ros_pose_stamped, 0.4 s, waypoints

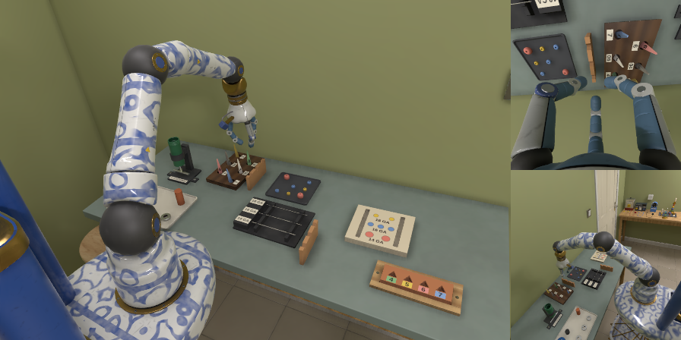R 625 96 989, 12 -2 -99, 55 83 5, 31, tips 0 -24 147, 20 12 147, -20 12 147. Base. Camera -256 -523 1589, 69 47 -56, 51 -86 -10
pose: {position: {x: 0.6248, y: 0.0962, z: 0.9888}, orientation: {x: 0.291, y: 0.955, z: 0.008, w: 0.061}}
gripper: {position: 0.0308}
thumb: {thumb_x: 0.0000, thumb_y: -0.0239, thumb_z: 0.1468}
index: {index_x: 0.0200, index_y: 0.0116, index_z: 0.1465}
middle: {middle_x: -0.0201, middle_y: 0.0116, middle_z: 0.1465}
base: {forward: 0.0000, left: 0.0000, turn_left: 0.000}

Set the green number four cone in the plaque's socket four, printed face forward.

pose: {position: {x: 0.6964, y: 0.1510, z: 0.9149}, orientation: {x: 0.340, y: 0.937, z: 0.010, w: 0.077}}
gripper: {position: 0.0318}
thumb: {thumb_x: 0.0000, thumb_y: -0.0240, thumb_z: 0.1470}
index: {index_x: 0.0207, index_y: 0.0119, index_z: 0.1468}
middle: {middle_x: -0.0207, middle_y: 0.0119, middle_z: 0.1468}
base: {forward: -0.0001, left: 0.0001, turn_left: 0.000}
